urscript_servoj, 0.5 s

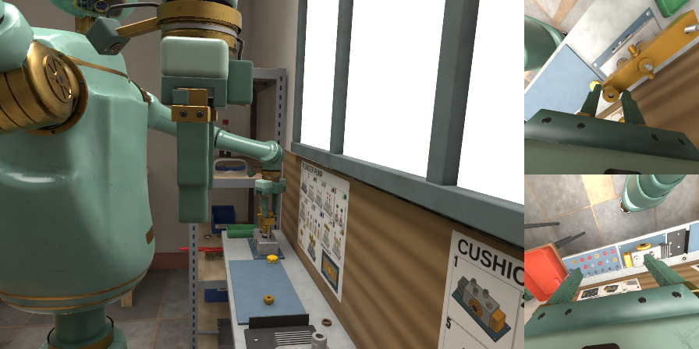R joints 17 137 -17 130 150 -76 40, 276 -401 414, 0 0 -100, 0 100 0, 110. L joints 61 64 -71 80 106 -92 -9, 459 466 153, 0 0 -100, 79 62 0, 37. Torso joints 436. Base. Camera 299 -715 480, 11 98 -16, 99 -10 3
servoj([0.2996, 2.3828, -0.2977, 2.2695, 2.6158, -1.3338, 0.6894]) # right
rq_move(0) # right
servoj([1.0664, 1.1212, -1.2477, 1.4007, 1.8452, -1.6099, -0.1649]) # left
rq_move(170) # left
set_torso([0.436])
set_base([0.000, 0.000, 0.0000])

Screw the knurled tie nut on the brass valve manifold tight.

servoj([0.2973, 2.3812, -0.2981, 2.2703, 2.6122, -1.3313, 0.6904]) # right
servoj([1.1250, 1.1240, -1.3325, 1.3954, 1.8627, -1.5793, 0.8519]) # left
set_torso([0.437])
set_base([0.000, 0.000, -0.0004])
